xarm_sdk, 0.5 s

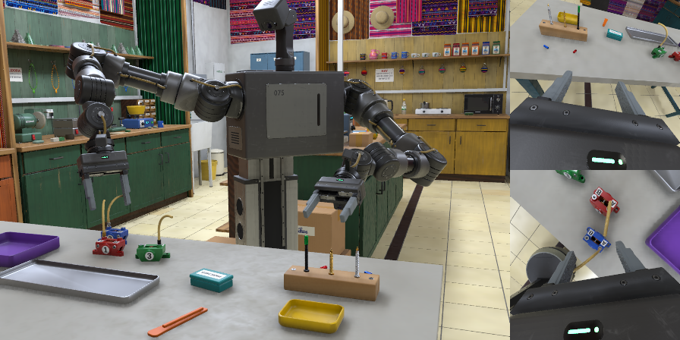R 322 -611 93, 37 7 -93, 18 -98 0, 74. L 580 -167 69, 52 -75 -40, -82 -57 0, 80. Camera 1556 -756 347, -91 39 -15, 40 92 -2
right.set_servo_cartesian([322.4, -611.0, 93.1, 180.0, -22.0, 10.3])
right.set_gripper_position(568)
left.set_servo_cartesian([579.9, -167.1, 69.5, -179.8, -66.5, -55.3])
left.set_gripper_position(620)

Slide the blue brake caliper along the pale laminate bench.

right.set_servo_cartesian([327.1, -619.4, 86.7, 179.9, -22.7, 32.5])
right.set_gripper_position(529)
left.set_servo_cartesian([579.9, -166.9, 69.4, -179.7, -66.5, -55.3])
